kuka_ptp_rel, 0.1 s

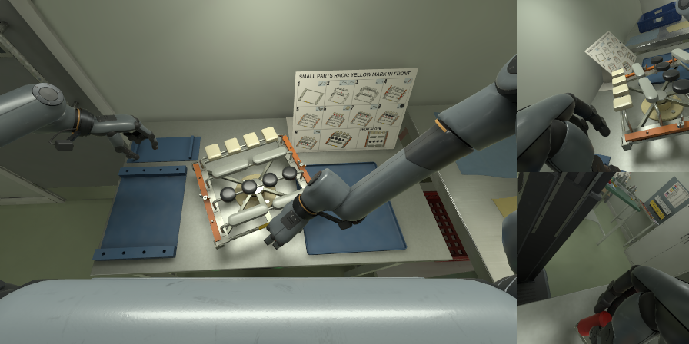R joints 87 49 -142 121 9 5 17, 284 -66 102, 13 7 -99, -62 79 -2, 15, tips 17 33 123, 25 64 125, 6 65 125, -13 41 58. L joints 18 85 -33 104 124 -48 -45, 493 323 231, -12 -23 -97, -64 76 -11, 24, tips 17 -18 124, 26 -74 125, 6 -44 75, -13 -40 66. Torso joints 869. Base. Head 0 60. Camera 116 1 753, 50 0 -87, 0 -100 0

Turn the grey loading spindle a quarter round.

R: PTP_REL {A1 0.53, A2 0.35, A3 -0.75, A4 -3.48, A5 -7.55, A6 5.25, A7 2.98}
R: GRIP(0.6)
L: PTP_REL {A1 0.04, A2 -0.03, A3 -0.06, A4 0.06, A5 -0.11, A6 0.06, A7 0.10}
